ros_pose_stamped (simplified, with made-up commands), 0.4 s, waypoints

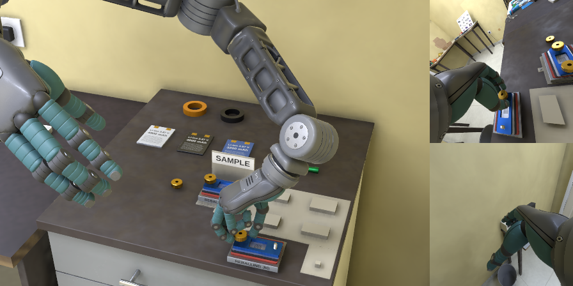R 571 -60 1243, 46 52 -72, 81 -58 10, 96, tips 15 -12 123, 21 106 124, 4 106 125, -13 107 122. L 474 299 848, 0 1 -100, 70 72 0, 26, tips 15 -25 125, 24 -66 125, 6 -67 125, -10 -42 59. Base. Camera 966 -362 1547, -54 65 -53, 77 64 -1
right_pose: {position: {x: 0.5711, y: -0.0596, z: 1.2429}, orientation: {x: -0.818, y: -0.439, z: -0.349, w: 0.129}}
right_gripper: {position: 0.0960}
right_thumb: {thumb_x: 0.0149, thumb_y: -0.0120, thumb_z: 0.1231}
right_index: {index_x: 0.0211, index_y: 0.1056, index_z: 0.1242}
right_middle: {middle_x: 0.0039, middle_y: 0.1063, middle_z: 0.1253}
right_ring: {ring_x: -0.0125, ring_y: 0.1067, ring_z: 0.1216}
left_pose: {position: {x: 0.4744, y: 0.2987, z: 0.8482}, orientation: {x: -0.376, y: -0.927, z: -0.003, w: 0.002}}
left_gripper: {position: 0.0259}
left_thumb: {thumb_x: 0.0152, thumb_y: -0.0254, thumb_z: 0.1246}
left_index: {index_x: 0.0243, index_y: -0.0658, index_z: 0.1248}
left_middle: {middle_x: 0.0064, middle_y: -0.0670, middle_z: 0.1255}
left_ring: {ring_x: -0.0100, ring_y: -0.0415, ring_z: 0.0589}
base: {forward: 0.0000, left: 0.0000, turn_left: 0.000}

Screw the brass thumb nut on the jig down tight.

right_pose: {position: {x: 0.5709, y: -0.0597, z: 1.2429}, orientation: {x: -0.818, y: -0.438, z: -0.349, w: 0.129}}
left_pose: {position: {x: 0.4746, y: 0.2979, z: 0.8479}, orientation: {x: 0.061, y: -0.998, z: -0.001, w: 0.000}}
left_gripper: {position: 0.0255}
left_thumb: {thumb_x: 0.0152, thumb_y: -0.0265, thumb_z: 0.1246}
left_index: {index_x: 0.0236, index_y: -0.0666, index_z: 0.1249}
left_middle: {middle_x: 0.0064, middle_y: -0.0674, middle_z: 0.1255}
left_ring: {ring_x: -0.0100, ring_y: -0.0398, ring_z: 0.0659}
base: {forward: 0.0000, left: 0.0002, turn_left: 0.000}
